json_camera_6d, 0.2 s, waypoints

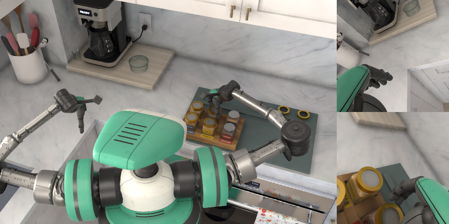R 202 -15 1666, 1 71 70, -22 -68 70, 61, tips 16 9 125, 24 84 125, 6 85 125, -10 40 66, -22 40 59. L -331 27 1457, 2 71 70, 11 70 -71, 96, tips 15 12 123, 21 -106 124, 4 -106 125, -13 -107 122, -28 -104 102. Base. Camera 1258, -2 -71 -70
{"right": {"position": [0.202, -0.015, 1.666], "rotation": [-0.976, 0.157, -0.153, -0.219, -0.683, 0.697], "gripper": 0.061, "thumb": [0.016, 0.009, 0.125], "index": [0.024, 0.084, 0.125], "middle": [0.006, 0.085, 0.125], "ring": [-0.010, 0.040, 0.066], "little": [-0.022, 0.040, 0.059]}, "left": {"position": [-0.331, 0.027, 1.457], "rotation": [0.994, -0.090, 0.065, 0.110, 0.696, -0.710], "gripper": 0.096, "thumb": [0.015, 0.012, 0.123], "index": [0.021, -0.106, 0.124], "middle": [0.004, -0.106, 0.125], "ring": [-0.013, -0.107, 0.122], "little": [-0.028, -0.104, 0.102]}, "base": [0.000, 0.000, 0.000]}

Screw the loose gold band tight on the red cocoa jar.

{"right": {"position": [0.203, -0.015, 1.667], "rotation": [-0.824, 0.400, -0.401, -0.566, -0.575, 0.591], "gripper": 0.061, "thumb": [0.016, 0.008, 0.125], "index": [0.024, 0.084, 0.125], "middle": [0.006, 0.084, 0.125], "ring": [-0.010, 0.040, 0.066], "little": [-0.021, 0.040, 0.059]}, "left": {"position": [-0.331, 0.027, 1.457], "rotation": [0.994, -0.090, 0.066, 0.110, 0.696, -0.710], "gripper": 0.096, "thumb": [0.015, 0.012, 0.123], "index": [0.021, -0.106, 0.124], "middle": [0.004, -0.106, 0.125], "ring": [-0.013, -0.107, 0.122], "little": [-0.028, -0.104, 0.102]}, "base": [0.000, 0.000, 0.000]}
